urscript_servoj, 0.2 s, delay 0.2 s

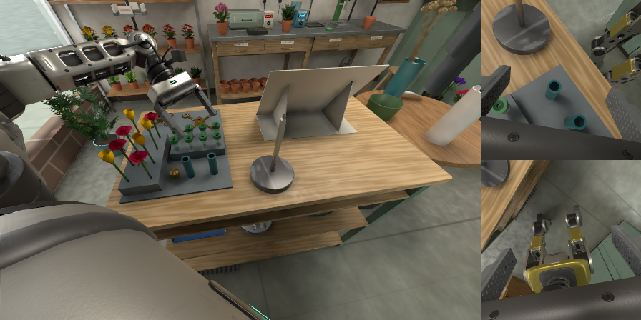R joints 144 30 -103 101 -42 97 -112, 327 -96 422, 0 0 -100, 0 -100 0, 110. L joints 79 81 -79 91 -47 87 -87, 388 338 206, -7 -70 -71, -100 9 0, 110. Torso joints 473. Base. Head 30 48. Camera 108 39 485, 58 33 -74, 50 -87 0
servoj([2.5184, 0.5275, -1.8044, 1.7651, -0.7311, 1.6920, -1.9493]) # right
rq_move(0) # right
servoj([1.3733, 1.4137, -1.3875, 1.5864, -0.8157, 1.5108, -1.5245]) # left
rq_move(0) # left
set_torso([0.473])
set_base([0.000, 0.000, 0.0000])
set_head([0.5229, 0.8380])

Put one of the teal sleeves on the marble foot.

servoj([1.2763, 1.3961, -1.4181, 1.5141, -0.7342, 1.4634, -1.6650]) # left
rq_move(70) # left
